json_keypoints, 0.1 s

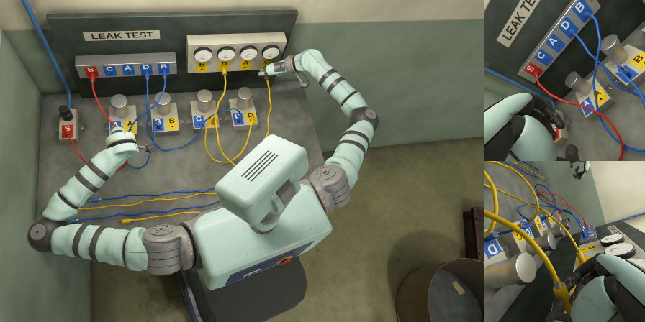R 577 -317 203, 42 9 -90, 18 97 18, 0, tips 16 28 90, 15 49 92, 4 28 70. L 437 262 232, 0 10 -100, -100 0 0, 15, tips 14 -20 91, 14 -58 91, 6 -37 63. Base. Camera -148 249 1340, 33 -27 -90, -38 -92 14
{"right": {"points": [526.7, -328.3, 310.9, 575.4, -326.7, 200.8, 579.0, -307.4, 204.5], "thumb": [16.3, 27.5, 90.1], "index": [15.4, 49.0, 92.2], "middle": [3.9, 28.2, 69.5]}, "left": {"points": [437.1, 250.3, 351.2, 419.7, 262.0, 231.8, 454.3, 262.1, 231.7], "thumb": [13.7, -20.3, 90.7], "index": [14.1, -58.5, 91.5], "middle": [5.6, -36.5, 62.7]}, "base": [0.0, 0.0, 0.000]}

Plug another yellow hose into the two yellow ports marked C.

{"right": {"points": [532.0, -338.3, 311.2, 584.0, -337.7, 202.6, 587.4, -318.3, 206.2], "thumb": [16.5, 36.9, 85.6], "index": [17.3, 38.8, 86.3], "middle": [3.9, 30.7, 73.5]}, "left": {"points": [436.9, 250.2, 351.3, 419.3, 261.9, 231.9, 454.3, 262.0, 231.8], "thumb": [13.8, -20.4, 90.8], "index": [13.9, -58.7, 91.5], "middle": [5.6, -36.6, 62.8]}, "base": [-0.1, -0.2, 0.000]}
